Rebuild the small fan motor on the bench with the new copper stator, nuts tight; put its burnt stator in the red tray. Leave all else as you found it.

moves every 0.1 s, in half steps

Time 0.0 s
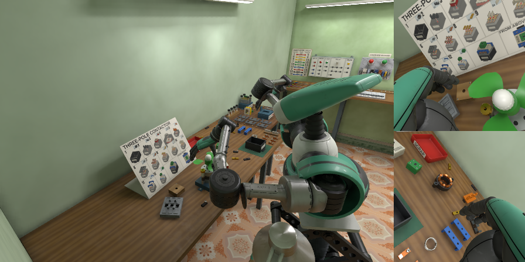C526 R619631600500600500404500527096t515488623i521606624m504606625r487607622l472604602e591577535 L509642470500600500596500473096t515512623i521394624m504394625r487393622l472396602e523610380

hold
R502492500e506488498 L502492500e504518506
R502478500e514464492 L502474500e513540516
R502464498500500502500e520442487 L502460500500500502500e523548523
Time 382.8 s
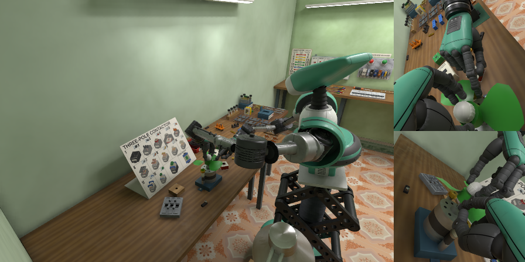C526 R535664497463591480420458457000t533578594i529610621m505540564r490537559l478537554e635651571 L514649483501600499458499409036t515479625i524428626m506428626r490460564l478461558e545587395

L502498500502398500500r500500502l501500502e540478437
L502500500502406502500
L502498500500414502500e525478471
L502500500500420500500e513498482
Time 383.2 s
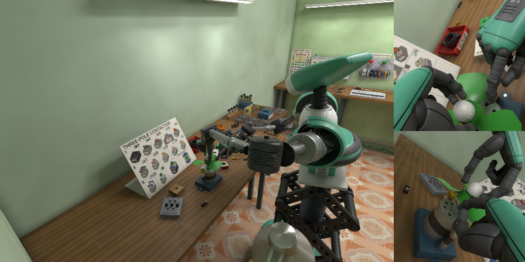C526 R535664497463591480420458457000t533578594i529610621m505540564r490537559l478537554e635651571 L515649483500600500524500403036t515479625i524428626m506428626r490460566l479461560e552583385

L500500502500418498500e502514492
L500500502500416500500e494520498
L500500500500410500500e484520513
L498498500500400500500
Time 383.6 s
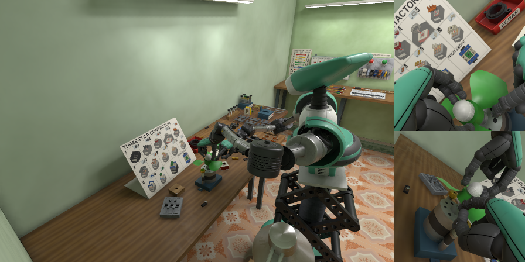C526 R535664497463591480420458457000t533578594i529610621m505540564r490537559l478537554e635651571 L515649483501600500574499433036t515479625i524428626m506428626r490460566l479461560e551586385

L498498502500390500500
L500500502498386500500
L500500500498384500500e464470605
L500500500498384500500
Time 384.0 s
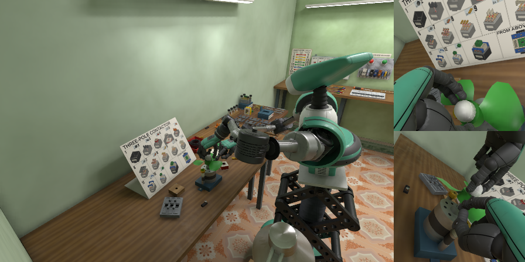C526 R535664497463591480420458457000t533578594i529610621m505540564r490537559l478537554e635651571 L515649483501600501600499496036t515479625i524428626m506428626r490460566l479461560e544582400

L500500500498382500500e478476613
L500500500498384498500
L502498500496384498500e494486602
L504500500498384496500e503478596
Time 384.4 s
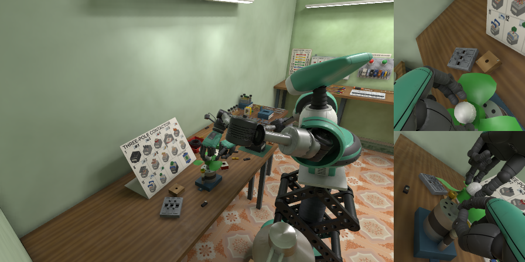C526 R535664497463591480420458457000t533578594i529610621m505540564r490537559l478537554e635651571 L514649483500600501563499578036t515479625i524428626m506428626r490460566l479461560e541579421

L502498502498390498500e509478582
L500498502500414498500e508488556
L500498500500436500500
L500500498500448500500e505496524
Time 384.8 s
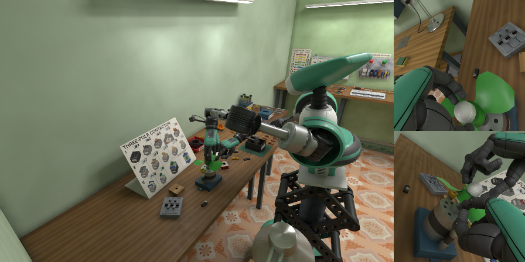C526 R535664497463591480420458457000t533578594i529610621m505540564r490537559l478537554e635651571 L515649484500600500504500600036t515479625i524428626m506428626r490460566l479461560e542576434

L504502500500452498500e515474537
L502498502500462498500e525456541
L500496502500480500500
L498496500
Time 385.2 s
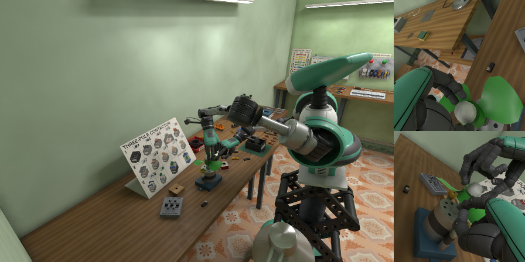C526 R535663497463591480420458457000t533578594i529610621m505540564r490537559l478537554e635651571 L515648484500600500477500597036t515479625i524428626m506428626r490460566l479461560e546571440

hold
hold
hold
Lt500495500i500504500m500503500
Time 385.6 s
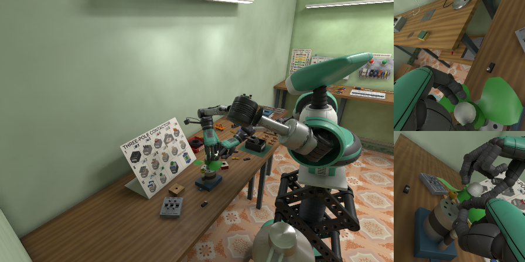C526 R535664497463591480420458457000t533578594i529610621m505540564r490537559l478537554e635651571 L515649483501600500477500597036t515479625i524428626m506428626r490460566l479461560e545571440

Lt500493500i500506500m500505500
Lt500493500i500506500m500505500
Lt500497500i500506500m500506500
Lt500499499i500501499m500506499
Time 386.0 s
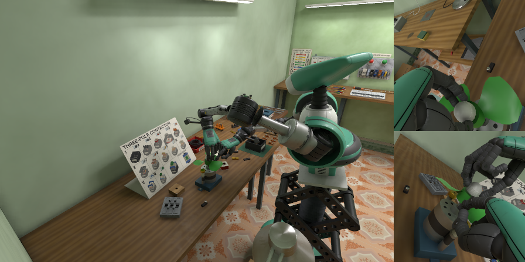C526 R535664497463591480420458457000t533578594i529610621m505540564r490537559l478537554e635651571 L515649484501600500477500597027t515474625i524433626m506432626r490460566l479461560e545571440

Lt500495498i499503499m500501499
Lt501487497i499504499m500502499r500500498l500500498
L500498500t501485497i499505499m500503499r500500497
Lt501487497i499506498m500505498l501500497
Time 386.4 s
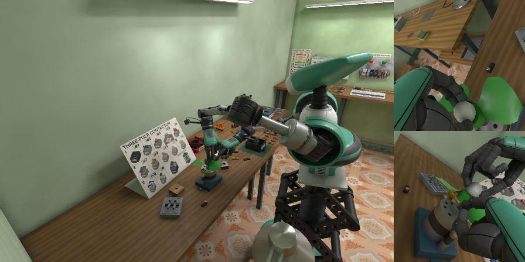C526 R535664497463591480420458457000t533578594i529610621m505540564r490537559l478537554e635651571 L515649484501600500477500597025t515473624i524434626m506433626r490460564l479461558e545571440

Lr500500497l501499497
L500500498500508500500i499507498r500500497
L500500498500544500500r500500497l500500498e510478492
L500498498500586502500r500500497l500500498
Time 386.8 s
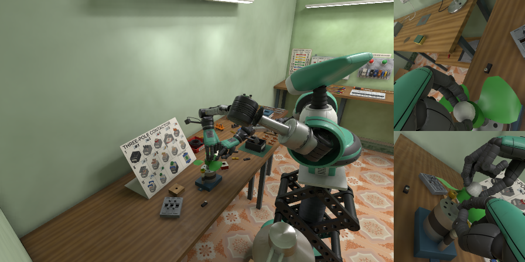C526 R535664497463591480420458457000t533578594i529610621m505540564r490537559l478537554e635651571 L514649483501600500489500599024t515473625i524434625m506434625r490460561l479460555e546569440

L502498498500608502500t501487497m500505498l500500498
L502500498500612500500t501485496m500506498r500499497l500499498e498486434
Ri500499500 L500500498500612500500t501484496i499508499l500499498e489508414
L500500500500614500500r500499498e486524398
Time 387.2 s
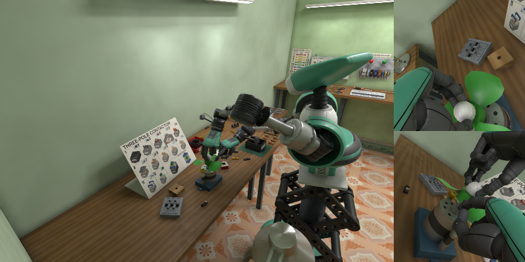C526 R535663497463591480420458457000t533578594i529610621m505540564r490537559l478537554e635651571 L515649483501600500563499578024t515473624i524434625m506434625r490459558l478460552e546566427

L500498500500614502500i499508498m500507498r500499498l500499499e492532390
L500500500500612502500l500499499e500538384
L502500500502612500500
L502500498502612500500m500507497r500498499e518560381
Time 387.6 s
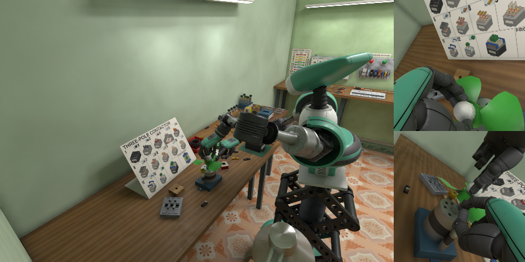C526 R535664497463591480420458457000t533578594i529609621m505540564r490537559l478537554e635651571 L515649484501600500600499507024t515473625i524434626m506434625r490458556l478458551e546573404

L500498498502612500500
Ri500501500 L498498498500610500500
L498498498502602500500
Ri499501500 L498498498502592500500e521524457
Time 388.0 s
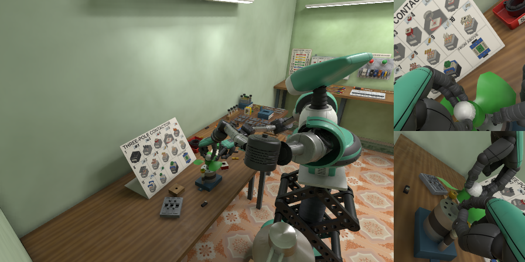C526 R535664497463591480420458457000t533578594i529610621m505540564r490537559l478537554e635651571 L515649483500600499576499435024t515473625i524434626m506434625r490457556l478458551e551583386

L498498500502584500500
L498498500502582500500e500528490
L498498500502582498500e488546498
Re498498504 L498496500502588498500e480554515
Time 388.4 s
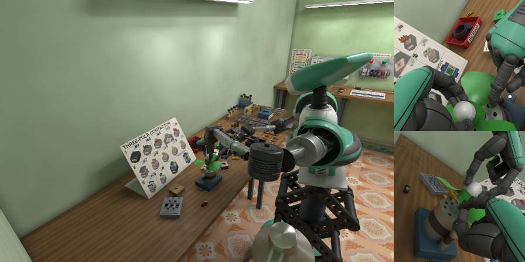C526 R535664497463591480420458457000t533578594i529610621m505540564r490537559l478537554e635651571 L515649483499600499526499403024t515472625i524434626m506434625r490457556l478458551e551589383

Ri500499500 L500496500502596498500
L500496500502604498500
L502498502500610500500
L500498502502612500500
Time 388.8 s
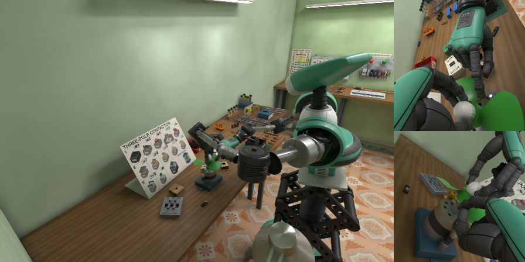C526 R535664497463591480420458457000t533578594i529610621m505540564r490537559l478537554e635651571 L515649483500600500455500411024t515472625i524434626m506434625r490457556l478458551e545596394

L500498502502614500500
L500498500500614502500e470500605
L502498500500614502500e480486605
L502496500498614502500
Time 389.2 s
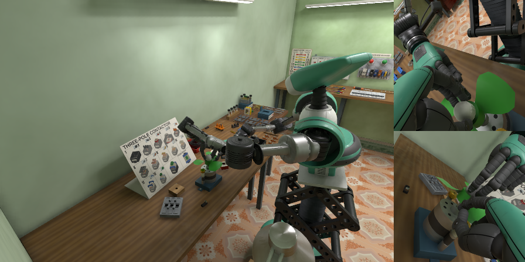C526 R535663497463591480420458457000t533578594i529609621m505540564r490537559l478537554e635650571 L515649483501600501404501471024t515472625i524434626m506434625r490457556l478458551e538597414

L500498500498614502500
Ri500501500 L500498500498614504500e501478580
L500498500498614504500e508452566
L500496498498594504500e508450550
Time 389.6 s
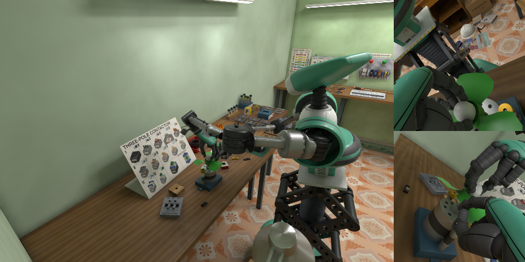C526 R535664497463591480420458457000t533578594i529610621m505540564r490537559l478537554e635651571 L515649484501600501413500549024t515473625i524434626m506434625r490457556l478458551e538592431

L500496498498550502500
Ri499500500 L500498498498516502500
hold
hold
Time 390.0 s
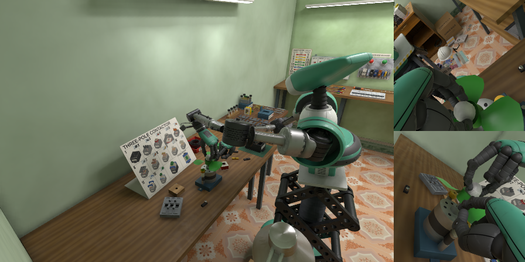C526 R535664497463591480420458457000t533578594i529610621m505540564r490537559l478537554e635650571 L515649484501600500427500568024t515472625i524434626m506434625r490457556l478458551e539589434

hold
L500498500500496500500t500491498i499505499m500504499
Ri500499501 L500498498500486500500t500498500i500501500m500501500
L500498498500454500500t500501500i500499500m500499500
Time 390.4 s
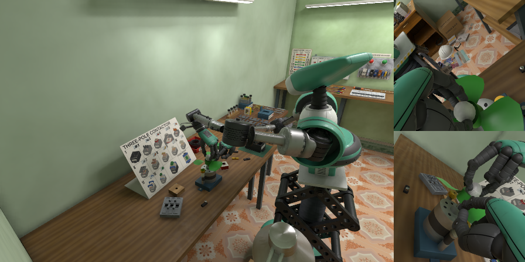C526 R535664497463591480420458457000t533578594i528610621m505540564r490537559l478537554e635650571 L515649484500600500424500565025t515473625i524434626m506433626r490457556l478458551e539589433

Ri500499500 L500498500500422500500t500501500i500498500m500498500e497506470
L500500498500400498500t500502500i500498500
L500498498500390498500t500502500i500497500m500498500e500502428
L500500498502386498500t500504500i500496500m500496500r500502502l500501502
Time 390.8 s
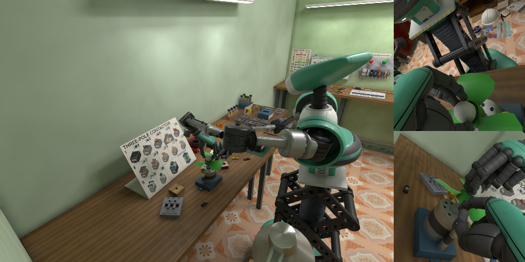C526 R535664497463591480420458457000t533578594i528609622m505540564r490537559l478537554e635650571 L515649483500600500400500505030t515476625i524431626m506431626r490457556l478458551e538591424

Ri500501500 L500498500502386500500m500497500r500501504l500501503e511494400
L500498498500386500500r500502507l501503504
L502498498500386500500l501501505
L502500498502386500500r500500504e536490395
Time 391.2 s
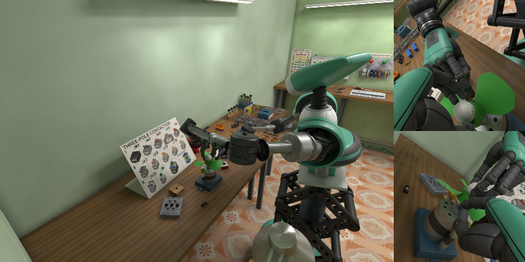C526 R535664497463591480420458457000t533578594i529610621m505540564r490537559l478537554e635651571 L514649483500600499428499431036t515479625i524428626m506428626r490459562l479461556e542590403

L502500498502386500500r500500502l500500503
L500498500502392500500r500500502
L502500500502398500500t500499500l500500502e538482441
L502500500502406500500r500501502
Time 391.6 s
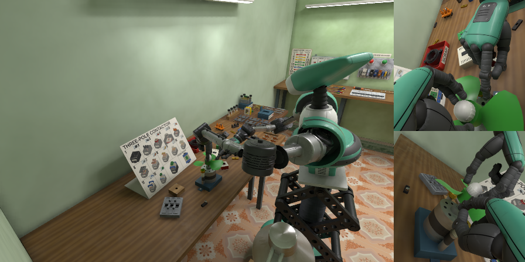C526 R535664497463591480420458457000t533578594i529610621m505540564r490537559l478537554e635650571 L514649483501600499497499400036t515479625i524428626m506428626r490459565l478461559e549587387

L502498500502414500500
L502498500500420500500e514482488
L502500500500420500500e502502498
L500502502500414500500e490522504
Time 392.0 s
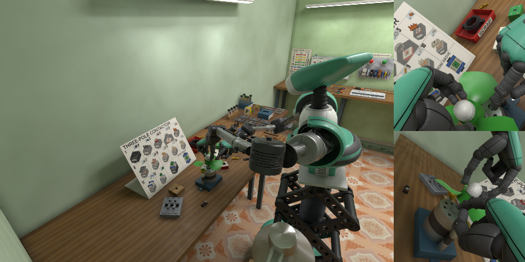C526 R535663497463591480420458457000t533578594i529610622m505540564r490537559l478537554e635650571 L515649483501600500553499415035t515478625i524428626m506428626r490460566l478461560e553584384

L498500500500408500500e481520521
L498498500500398500500
L500498502500390500500
L500498502498386500500
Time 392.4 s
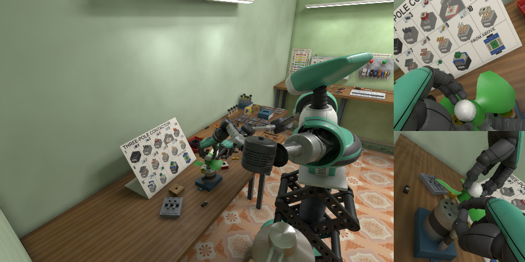C526 R535664497463591480420458457000t533578594i529610621m505540564r490537559l478537554e635650571 L515649483501600501595499470035t515478625i524428626m506428626r490460566l478461560e548585391

L500500502498384500500e464472605
L500500502498384500500e472470611
L500500500498386498500e480478611
L500498500498386498500
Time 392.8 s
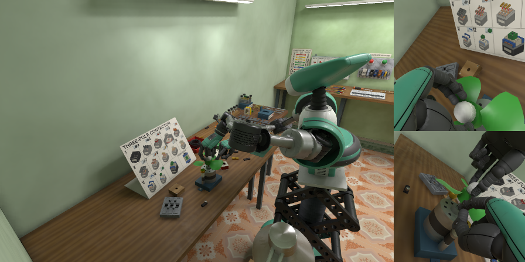C526 R535664497463591480420458457000t533578594i529610622m505540564r490537559l478537554e635651571 L514649484500600501587499549035t515478625i524428626m506428626r490460566l478461560e542580413

L502500500498386498500e493492596
L504502500498386498500e503482592
L500496502498392498500e511474580
L500498502498416498500e510484556
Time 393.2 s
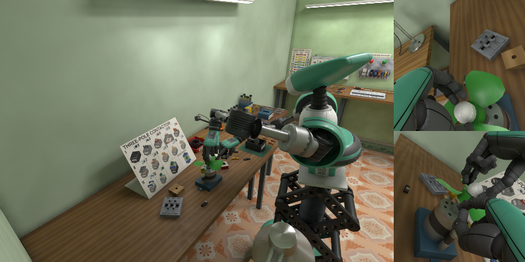C526 R535664497463591480420458457000t533578594i529610622m505540564r490537559l478537554e635651571 L515649483500600500525500597035t515478625i524428626m506428626r490460566l478461560e542577430

L500496500500438500500
L502500498500448500500e505496526
L502500500500452498500e519468537
L500498500500466500500e525456539
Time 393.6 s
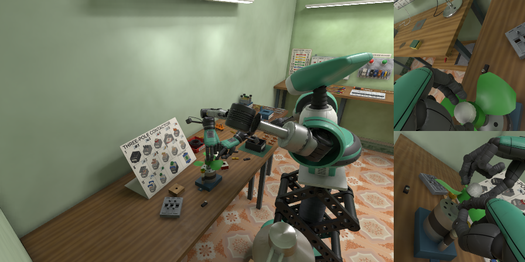C526 R535663497463591480420458457000t533578594i529610622m505540564r490537559l478537554e635650571 L515649483500600500488500599035t515478625i524428626m506428626r490460566l478461560e544574438

L500498500500484500500
L500498500
hold
Lt500497500i499503500m500502500
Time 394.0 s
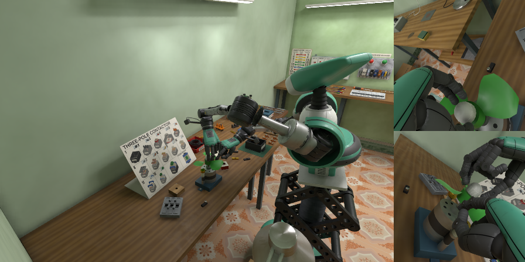C526 R535663497463591480420458457000t533578594i529610622m505540564r490537559l478537554e635651571 L515649484501600500477500597035t515478625i524428626m506428626r490460566l478461560e546571441

Lt500493500i499507500m500506500
hold
Lt500494499i500507499m500506499
Lt500497499i500503499m500501499
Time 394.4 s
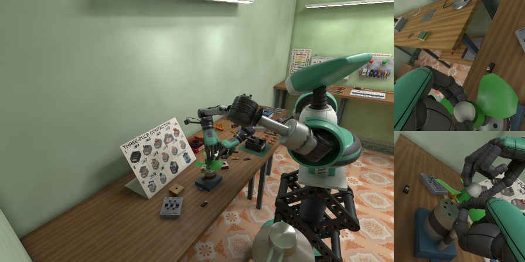C526 R535664497463591480420458457000t533578594i529610622m505540564r490537559l478537554e635651571 L515649484501600500477500597026t515474625i524434626m506433626r490460566l478461560e546571440

Lt501491498i500505499m500503499r500500499l501500499
Lt501485496i499506498m500505498r500500497l501500497
Lt502483496i499508498m500507498
Lr500500497
Lt501484496i499508498r500500497l500500498
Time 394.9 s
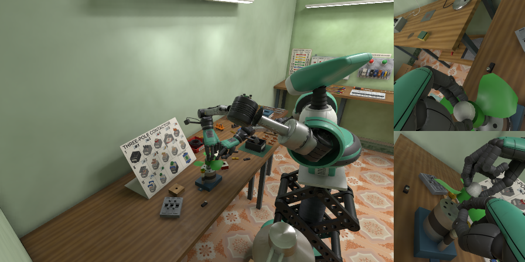C526 R535664497463591480420458457000t533578594i529610622m505540564r490537559l478537554e635651571 L515649484501600500477500597024t515472625i524434626m506434625r491460563l479461557e546571440

Ll500500498
L500500498500532500500r500500497l500500498e508482494
L500500498500576502500r499500497l500499498
L502500498500604502500
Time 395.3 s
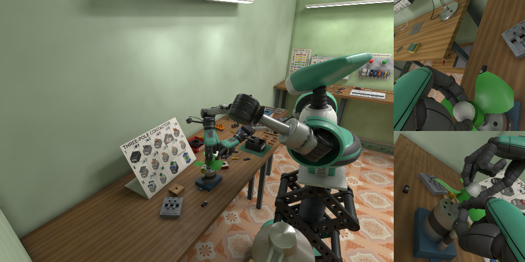C526 R535663497463591480420458457000t533578594i529610622m505540564r490537559l478537554e635650571 L514649483500600500502500600023t515472625i524435626m506434625r490460559l479460554e547568439

L502500498500612500500r500499498l500499498e500482440
L500500498500614500500e491502416
L500500498500614500500e487520400
L500500498500612500500r500499499l500499498e490528390
